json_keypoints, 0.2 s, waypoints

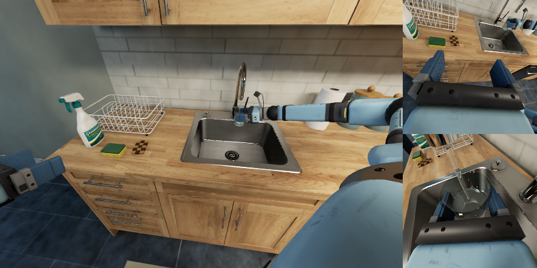R 582 -655 118, 84 48 -26, 50 -87 0, 65. L 535 85 265, 53 -80 -26, -82 -57 9, 94. Camera 137 -54 507, 64 -50 -58, -61 -79 0
{"right": {"points": [481.3, -713.2, 148.8, 560.6, -618.7, 117.9, 602.9, -692.2, 117.7]}, "left": {"points": [470.9, 181.5, 296.4, 488.3, 52.4, 269.9, 581.4, 117.4, 259.7]}}

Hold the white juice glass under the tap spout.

{"right": {"points": [471.8, -728.7, 149.7, 553.2, -637.6, 118.8, 591.5, -704.2, 118.7]}, "left": {"points": [470.5, 181.8, 296.6, 487.9, 52.8, 270.1, 581.0, 117.8, 259.9]}}
